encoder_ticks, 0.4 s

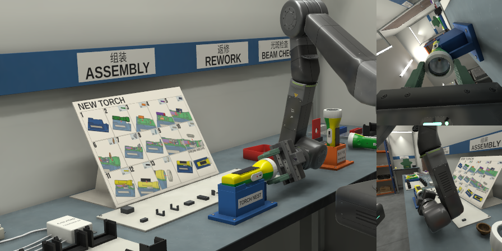R joints 3 69 94 68 97 130, 366 166 885, -35 94 1, -38 -14 -91, 55. Torso joints 478. Base. Camera -784 1014 1240, 87 -47 -16, -48 -88 -4
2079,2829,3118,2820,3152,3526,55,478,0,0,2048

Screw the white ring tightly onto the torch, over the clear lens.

2077,2830,3118,2822,3151,3534,70,478,0,0,2048
